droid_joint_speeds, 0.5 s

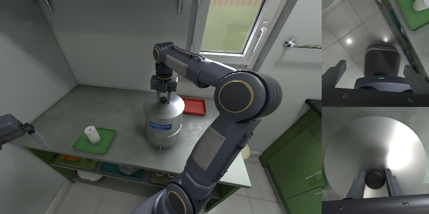R joints 4 1 -9 86 -19 88 39, 373 -388 267, 1 0 -100, -79 -61 -1, 35. L joints -27 18 2 75 -18 96 28, 429 121 312, 0 0 -100, 0 -100 0, 110. Torso joints 412. Base. Head -43 42. Camera 34 -57 652, 55 -50 -67, -68 -74 0

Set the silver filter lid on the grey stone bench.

[-0.02, -0.02, 0.01, -0.12, -0.01, 0.15, 0.03, 0.82, 0.00, 0.00, 0.00, 0.00, 0.00, 0.00, 0.00, 0.00, 0.000, 0.000, 0.000, 0.000, 0.00, 0.00]
